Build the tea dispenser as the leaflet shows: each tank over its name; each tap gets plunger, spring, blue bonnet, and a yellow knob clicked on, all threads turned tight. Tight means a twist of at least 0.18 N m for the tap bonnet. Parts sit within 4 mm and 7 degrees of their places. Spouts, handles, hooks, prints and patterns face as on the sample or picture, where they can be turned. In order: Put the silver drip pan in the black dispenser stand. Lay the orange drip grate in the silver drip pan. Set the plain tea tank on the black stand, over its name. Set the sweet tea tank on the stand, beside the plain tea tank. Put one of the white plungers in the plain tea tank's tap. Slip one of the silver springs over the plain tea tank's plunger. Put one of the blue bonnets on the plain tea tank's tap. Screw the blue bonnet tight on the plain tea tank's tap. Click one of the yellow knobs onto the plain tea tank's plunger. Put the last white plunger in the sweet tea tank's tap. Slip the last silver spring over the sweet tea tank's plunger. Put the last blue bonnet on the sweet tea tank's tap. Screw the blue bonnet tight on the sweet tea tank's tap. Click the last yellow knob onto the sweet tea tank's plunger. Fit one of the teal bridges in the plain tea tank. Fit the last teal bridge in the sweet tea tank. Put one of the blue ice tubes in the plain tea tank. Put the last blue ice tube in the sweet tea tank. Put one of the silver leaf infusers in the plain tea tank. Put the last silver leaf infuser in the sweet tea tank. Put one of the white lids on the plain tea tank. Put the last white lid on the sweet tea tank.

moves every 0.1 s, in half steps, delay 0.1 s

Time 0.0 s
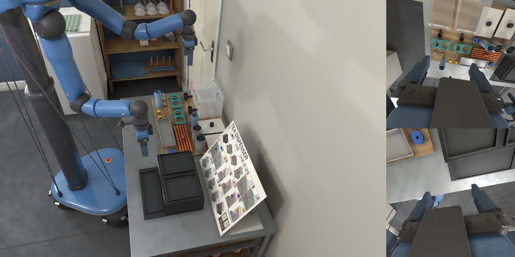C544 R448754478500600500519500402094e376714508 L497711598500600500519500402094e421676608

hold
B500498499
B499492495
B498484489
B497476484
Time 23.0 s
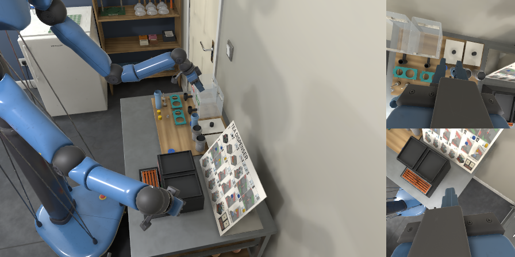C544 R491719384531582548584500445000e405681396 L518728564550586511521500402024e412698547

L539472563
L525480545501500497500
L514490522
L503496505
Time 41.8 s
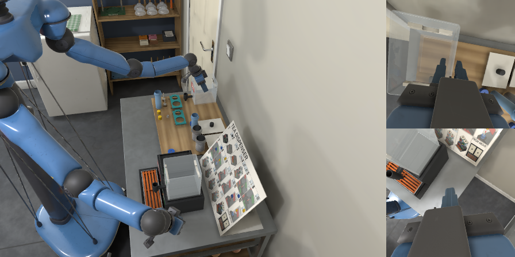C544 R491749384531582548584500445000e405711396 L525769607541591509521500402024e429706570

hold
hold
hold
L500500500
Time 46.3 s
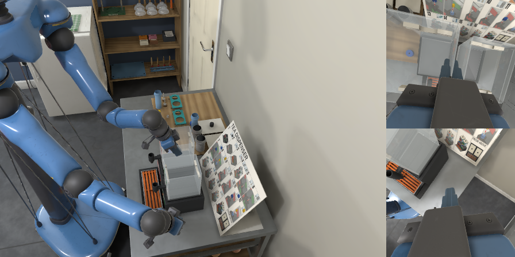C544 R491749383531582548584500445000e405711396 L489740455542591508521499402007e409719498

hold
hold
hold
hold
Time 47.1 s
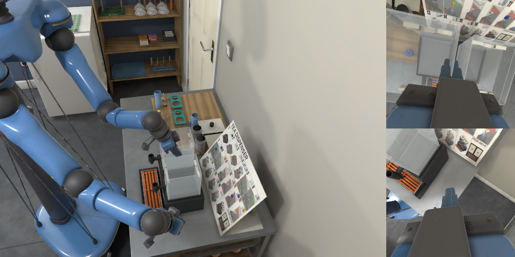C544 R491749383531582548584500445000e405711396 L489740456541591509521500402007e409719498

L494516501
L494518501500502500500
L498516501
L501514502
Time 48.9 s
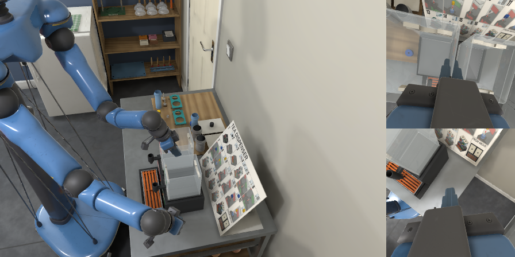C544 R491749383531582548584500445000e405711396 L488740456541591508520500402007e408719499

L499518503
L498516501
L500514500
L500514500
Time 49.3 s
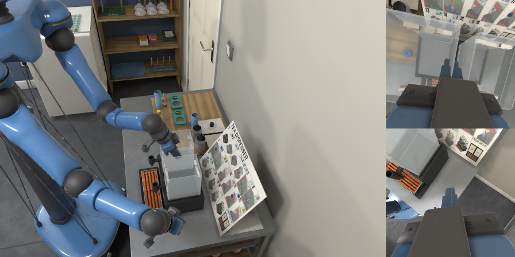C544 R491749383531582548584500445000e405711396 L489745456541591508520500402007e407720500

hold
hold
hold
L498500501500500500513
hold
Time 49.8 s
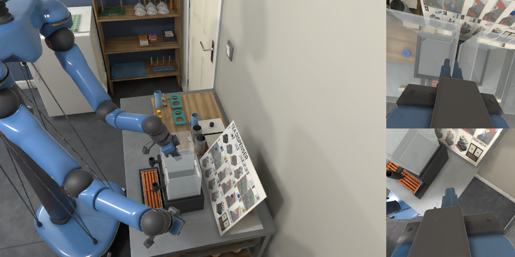C544 R491749383531582548584500445000e405711396 L489746456541591508520500402007e407721500

hold
hold
L499486498
L498458496
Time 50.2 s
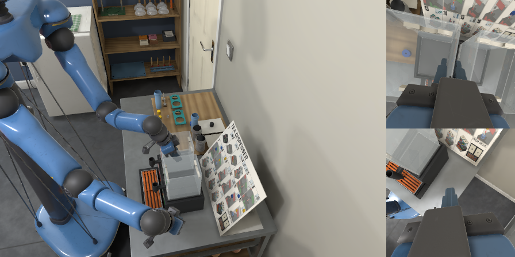C544 R491749383531582548584500445000e405711396 L489746456541591508520500402020e407720500

L501434497
L500418500
L501426520500502500504
L502452548500506500500
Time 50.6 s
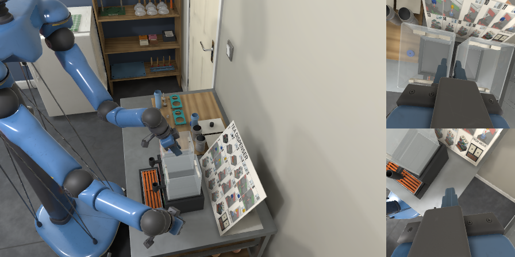C544 R491749383531582548584500445000e405711396 L489731456542591508520499402020e411716497

L503480577500510500500
L502496597502514499500
L502502606502514499500
L502504606499514498500
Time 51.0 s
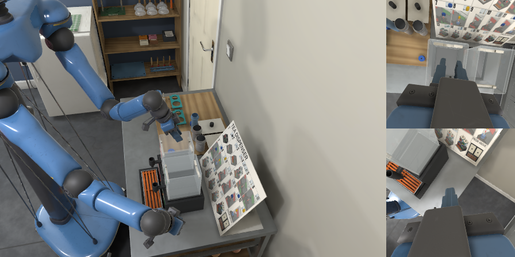C544 R491749383531582548584500445000e405711396 L489727474543590505511500401024e410723508

L502504605499514498500
L501504603502512499500
L502506605502510499500
L502510606502508499500
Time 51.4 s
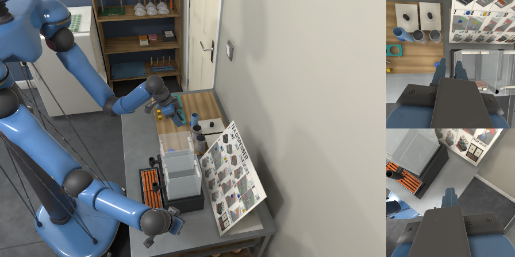C544 R491749383531582548584500445000e405711396 L490728497544590500501500400024e408729522

L502514606500506500500
L502516605
L502518605
L501522603
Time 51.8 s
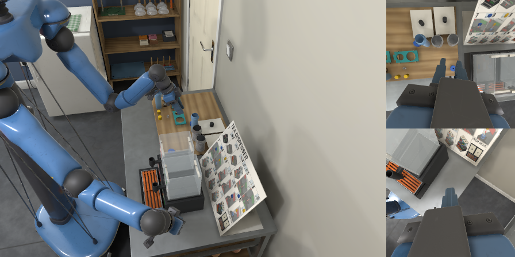C544 R491749383531582548584500445000e405711396 L490732521544590498497499400024e405732533

L502524602503498501500
L502528602503494501500
L501530603500492500500
L501532603500492500500
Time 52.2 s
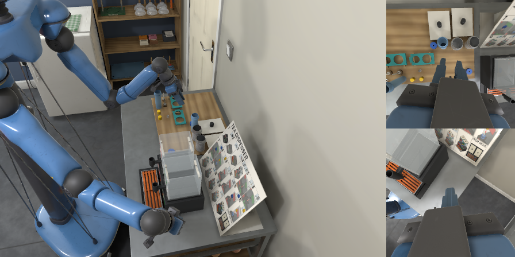C544 R491749383531582548584500445000e405711396 L491737544543590500500500400024e402734542

L498534602501492502500
L494536599501492502500
L487538598501494502500
L481540595501496502500
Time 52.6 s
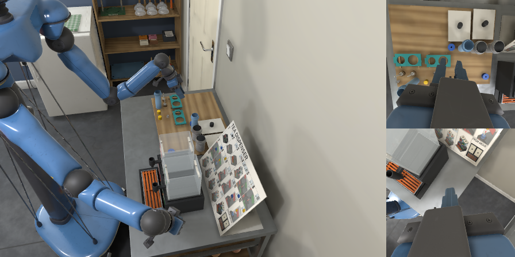C544 R491749383531582548584500445000e405711396 L490746566542591502505500400024e399735550

L473542592502498504500
L467546591502500504500
L461548587500504504500
L456548581500506504500
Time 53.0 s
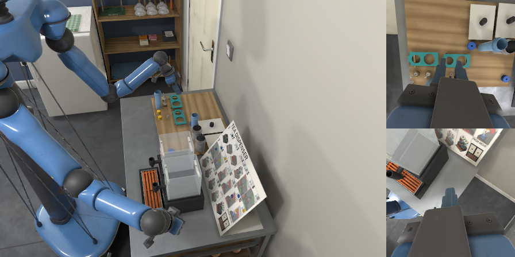C544 R491749383531582548584500445000e405711396 L484756587540592502505500400024e394736556

L449550575501508506500
L443552574502510508500
L439552569501510506500
L435552562501512506500
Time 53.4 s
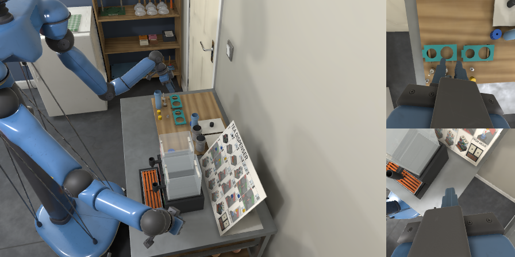C544 R491749383531582548584500445000e405711396 L472767604536593500498500400024e389737560

L441546552499512507500
L455536539501510506500
L472522525502506504500
L487508509
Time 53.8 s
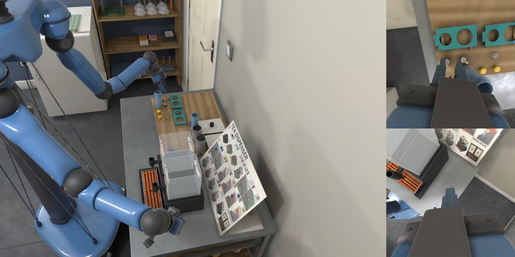C544 R491749384531582548584500445000e405711396 L461777614532595497490500401024e385738563

L496500502
hold
hold
hold
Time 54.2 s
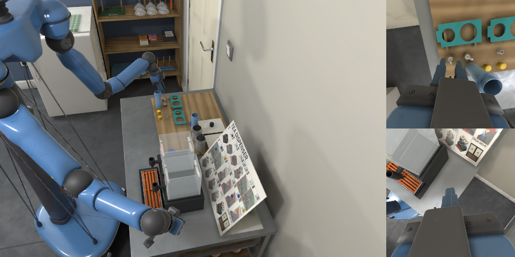C544 R491749383531582548584500445000e405711396 L460777615531595497490500401024e385738563

hold
L503500501
hold
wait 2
L499514498
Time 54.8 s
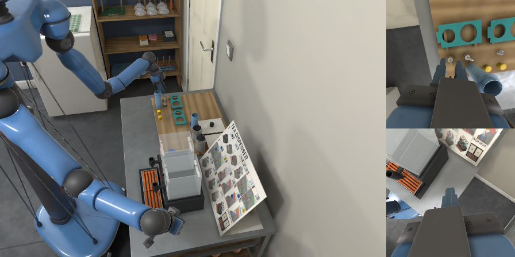C544 R491749383531582548584500445000e405711396 L460777615531595497490500401024e385738563

L499530498
L499536498
L498532501
L498520501
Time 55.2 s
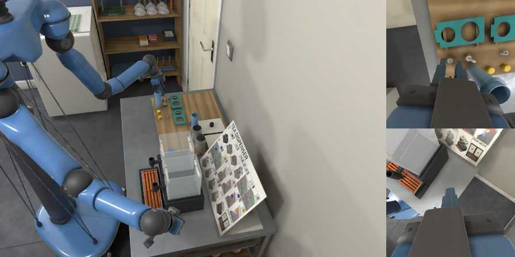C544 R491749383531582548584500445000e405711396 L460783615531595497490500401024e384738562

hold
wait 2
L500500500500500500482
hold
hold
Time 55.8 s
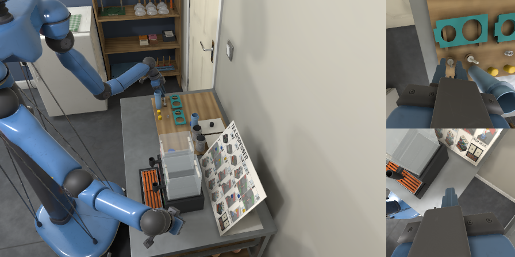C544 R491749383531582548584500445000e405711396 L460785615531595497490500401024e384738562

L500498500
hold
hold
L501484497
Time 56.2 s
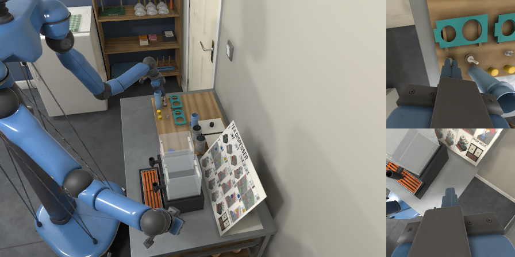C544 R491749383531582548584500445000e405711396 L460785615531595497490500401005e384738562

L503458496
L507432487
L514414470
L521416449500498500500
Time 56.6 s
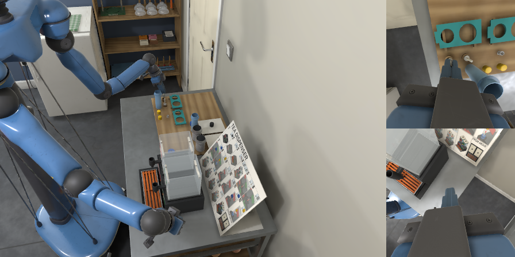C544 R491749384531582548584500445000e405711396 L461774613531595497490500401005e386738562

L525432426499498498500
L521452409499498498500
L510468401499496498500
L498482395
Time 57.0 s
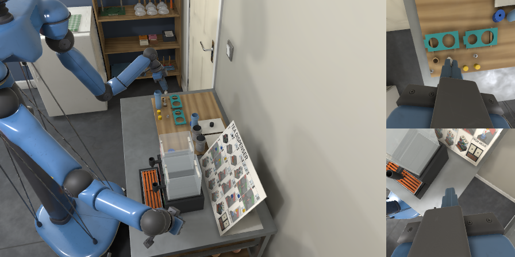C544 R491749383531582548584500445000e405711396 L466760596532595498492501400005e386739555

L489490394497498499500
L483494392498496501500
L484496394500496500500
L484496394
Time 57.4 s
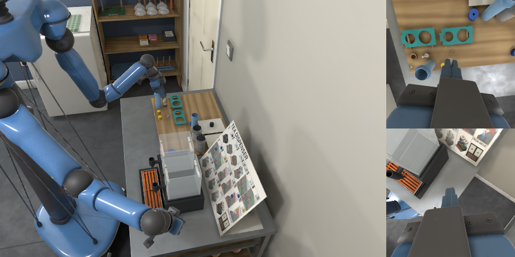C544 R491749383531582548584500445000e405711396 L463758572532595499495501400005e379742546

L484496394498498501500
L485494395498496501500
L484492394
L486490393
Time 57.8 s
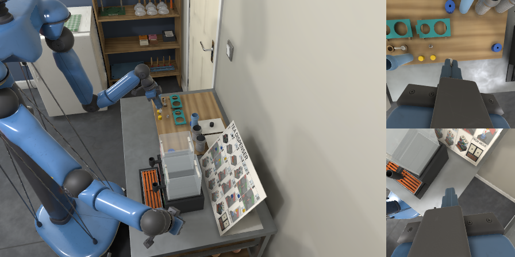C544 R491749383531582548584500445000e405711396 L460757548532595500497501400005e373743540

L487488395497500499500
L489486394
L489484394499500498500
L491480395500500496500
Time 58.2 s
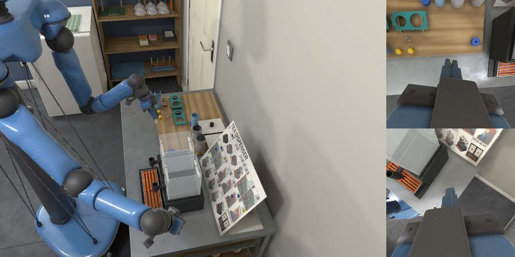C544 R491749383531582548584500445000e405711396 L457754524533594500498500400005e373743537

L493478394499500494500
L496476394499498494500
L498474395499496489500
L501472396498496487500
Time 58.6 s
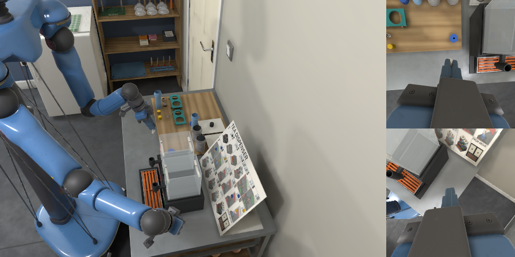C544 R491749383531582548584500445000e405711396 L455749501538592501500501400005e377742530

L504474397499496489500
L507478395498494492500
L509486394498492496500
L514494394499490503500
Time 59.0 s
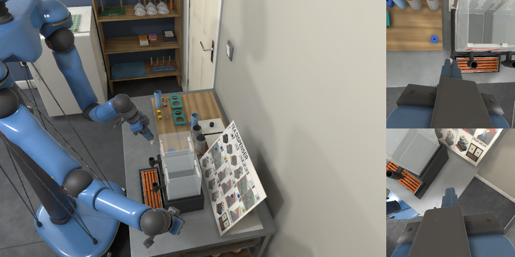C544 R491749383531582548584500445000e405711396 L457744477545589502504500400005e384738517

L516500395499490507500
L519502396498490510500
L519504396496490511500
L519504396496490511500
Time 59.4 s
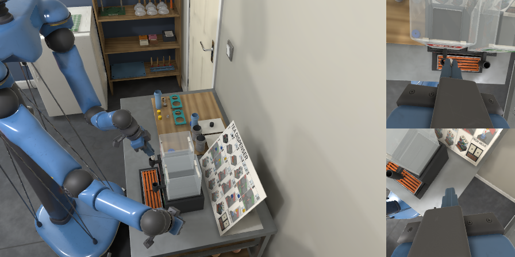C544 R491749383531582548584500445000e405711396 L460744454539592506513501401005e393729501

L520504398496490511500
L517504410496492511500
L512504431497494508500
L508502458
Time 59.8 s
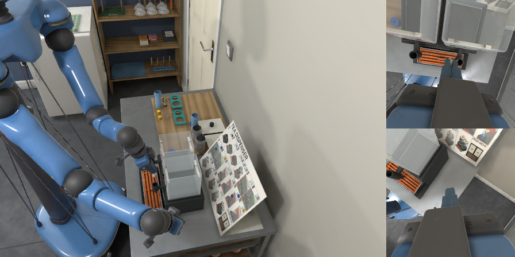C544 R491749383531582548584500445000e405711396 L464745433531595507520501402005e401716487

L503500485
L500500500498500501500
hold
L501498502
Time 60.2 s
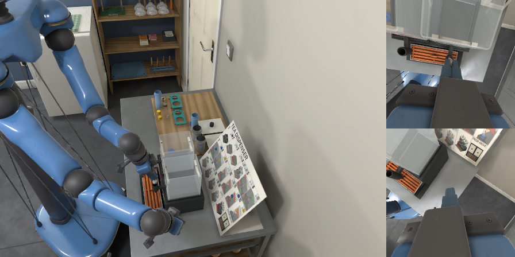C544 R491749383531582548584500445000e405711396 L465746429530595507521501402005e401714486

L500504500
L500516500
L500524500497500499500
L501526502
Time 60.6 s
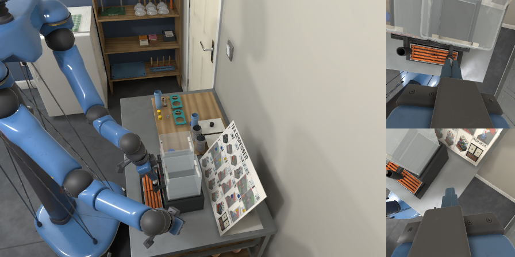C544 R491749383531582548584500445000e405711396 L465748429530595507521500402005e401715486

L499524503
L498524501
L500522500
L500520500
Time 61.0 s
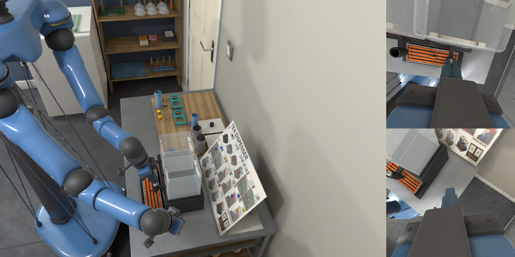C544 R491749383531582548584500445000e405711396 L465754429531595506521499402005e400717488

L500514500
hold
L498500501
hold
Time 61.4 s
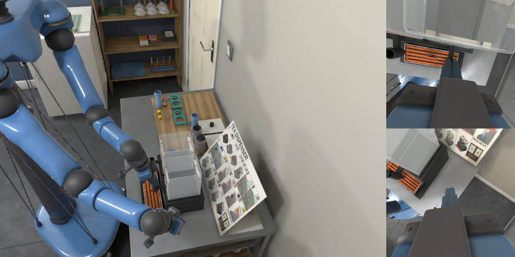C544 R491749383531582548584500445000e405711396 L465756429531595506521499402005e400717488

hold
hold
L500500500500500500513
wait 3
L500494500
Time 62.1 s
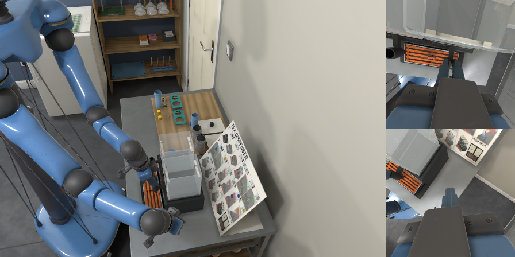C544 R491749383531582548584500445000e405711396 L465756429531595506521499402018e400717488

L500470500
L501442502
L508416507
L518404518500500500510
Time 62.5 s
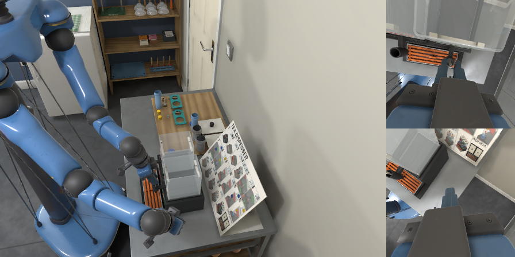C544 R491749383531582548584500445000e405711396 L465747429531595506521499402018e402715486

L536410536502500499500
L554426553
L567450565501500497500
L575470572
